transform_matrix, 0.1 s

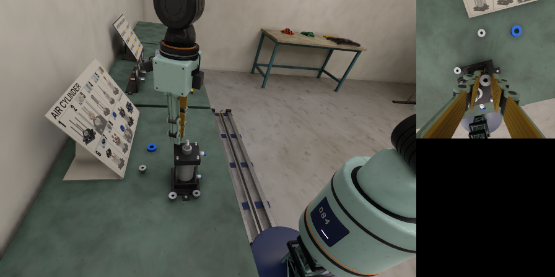R 639 -222 1040, 0 0 -100, -38 -92 0, 25. Camera 660 254 1433, -19 -74 -64, -98 14 12
matrix: 0.924 -0.381 -0.003 0.639 -0.381 -0.924 0.003 -0.222 -0.004 -0.001 -1.000 1.040; gripper: 0.025

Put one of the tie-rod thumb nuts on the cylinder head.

matrix: 0.733 -0.680 -0.002 0.639 -0.680 -0.733 0.002 -0.222 -0.003 -0.001 -1.000 1.039; gripper: 0.016
